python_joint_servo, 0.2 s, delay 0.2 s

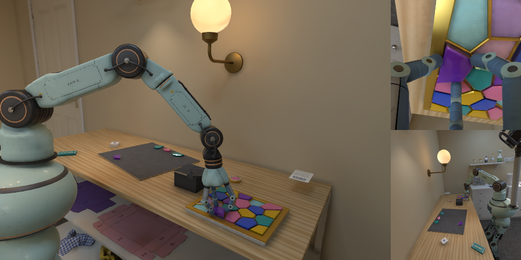R joints 54 58 78 -3 34 -36, 346 -529 38, 0 -16 -99, 97 -26 5, 45, tips 0 -29 147, 26 16 147, -27 16 147. Torso joints 321. Base. Camera -322 -902 493, 79 57 -23, 59 -81 2
arm.servo_j([0.942, 1.015, 1.360, -0.060, 0.596, -0.626])
arm.gripper.move(0.045)
arm.move_thumb(0.000, -0.029, 0.147)
arm.move_index(0.026, 0.016, 0.147)
arm.move_middle(-0.027, 0.016, 0.147)
torso.move(0.321)
base.move(0.000, 0.000, 0.000)

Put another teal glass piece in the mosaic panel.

arm.servo_j([0.944, 0.974, 1.377, -0.057, 0.619, -0.631])
arm.gripper.move(0.102)
arm.move_thumb(0.000, -0.064, 0.147)
arm.move_index(0.056, 0.032, 0.147)
arm.move_middle(-0.056, 0.032, 0.147)
